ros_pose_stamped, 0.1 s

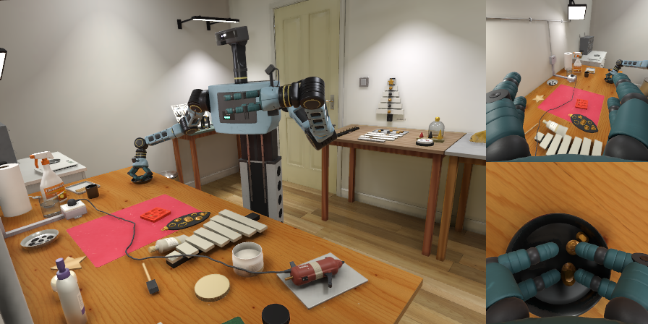R 170 -644 7, 41 15 -90, 34 -94 1, 16, tips 19 -16 109, 19 16 109, -19 16 109, -19 -16 108. L 528 227 482, 13 -99 -7, -99 -12 -3, 112, tips 19 66 131, 19 -66 131, -19 -66 131, -19 66 131. Base. Camera 1319 653 568, -84 -45 -29, -45 89 -7
right_pose: {position: {x: 0.1699, y: -0.6443, z: 0.0069}, orientation: {x: -0.960, y: -0.171, z: -0.220, w: 0.037}}
right_gripper: {position: 0.0165}
right_thumb: {thumb_x: 0.0186, thumb_y: -0.0163, thumb_z: 0.1093}
right_index: {index_x: 0.0186, index_y: 0.0164, index_z: 0.1090}
right_middle: {middle_x: -0.0186, middle_y: 0.0163, middle_z: 0.1086}
right_ring: {ring_x: -0.0186, ring_y: -0.0158, ring_z: 0.1085}
left_pose: {position: {x: 0.5283, y: 0.2272, z: 0.4815}, orientation: {x: 0.543, y: -0.490, z: 0.517, w: 0.444}}
left_gripper: {position: 0.1117}
left_thumb: {thumb_x: 0.0186, thumb_y: 0.0661, thumb_z: 0.1310}
left_index: {index_x: 0.0186, index_y: -0.0661, index_z: 0.1310}
left_middle: {middle_x: -0.0186, middle_y: -0.0661, middle_z: 0.1310}
left_ring: {ring_x: -0.0186, ring_y: 0.0662, ring_z: 0.1310}
base: {forward: 0.0000, left: 0.0000, turn_left: 0.000}

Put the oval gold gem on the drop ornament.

right_pose: {position: {x: 0.1694, y: -0.6441, z: 0.0038}, orientation: {x: -0.960, y: -0.171, z: -0.220, w: 0.038}}
right_gripper: {position: 0.0160}
right_thumb: {thumb_x: 0.0185, thumb_y: -0.0163, thumb_z: 0.1092}
right_index: {index_x: 0.0186, index_y: 0.0159, index_z: 0.1091}
right_middle: {middle_x: -0.0186, middle_y: 0.0172, middle_z: 0.1089}
right_ring: {ring_x: -0.0186, ring_y: -0.0162, ring_z: 0.1091}
left_pose: {position: {x: 0.5286, y: 0.2270, z: 0.4814}, orientation: {x: 0.542, y: -0.490, z: 0.518, w: 0.445}}
base: {forward: -0.0001, left: -0.0002, turn_left: 0.000}
